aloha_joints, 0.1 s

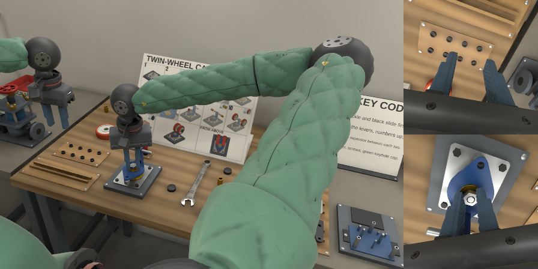R joints 104 30 -115 114 -86 69 -117, 671 -29 60, 0 0 -100, -30 95 0, 16. L joints 96 49 -96 112 93 -87 54, 727 204 142, -1 0 -100, 14 99 0, 36. Torso joints 646. Base. Camera -45 -251 665, 83 3 -56, 8 -100 6
[1.681, 0.856, -1.684, 1.948, 1.623, -1.513, 0.947, 0.33, 1.817, 0.528, -2.001, 1.988, -1.500, 1.208, -2.047, 0.15, 0.646, 0.000, 0.000, 0.000]

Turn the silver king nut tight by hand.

[1.680, 0.856, -1.684, 1.948, 1.622, -1.512, 0.948, 0.33, 1.828, 0.524, -2.015, 1.986, -1.492, 1.196, -1.568, 0.08, 0.646, 0.000, 0.000, 0.000]
